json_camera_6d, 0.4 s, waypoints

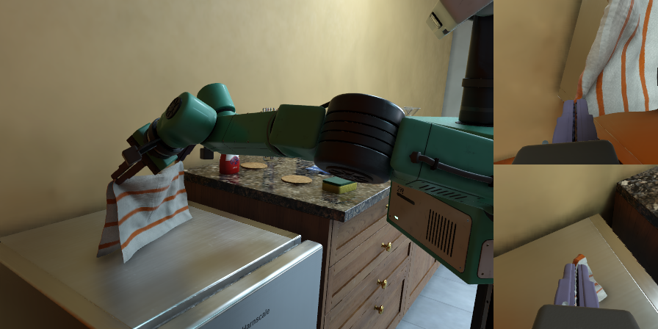R -169 -22 1007, -46 47 76, 88 14 44, 2. L -251 24 787, -69 44 58, 61 78 12, 2. Camera 387, 4 -98 -22
{"right": {"position": [-0.169, -0.022, 1.007], "rotation": [-0.100, -0.871, 0.481, 0.885, 0.144, 0.443], "gripper": 0.002}, "left": {"position": [-0.251, 0.024, 0.787], "rotation": [0.399, -0.438, 0.806, 0.608, 0.784, 0.124], "gripper": 0.002}}

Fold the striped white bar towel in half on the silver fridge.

{"right": {"position": [-0.150, -0.035, 1.010], "rotation": [-0.034, -0.871, 0.490, 0.913, 0.173, 0.369], "gripper": 0.004}, "left": {"position": [-0.262, 0.012, 0.779], "rotation": [0.522, -0.389, 0.759, 0.522, 0.849, 0.076], "gripper": 0.004}}
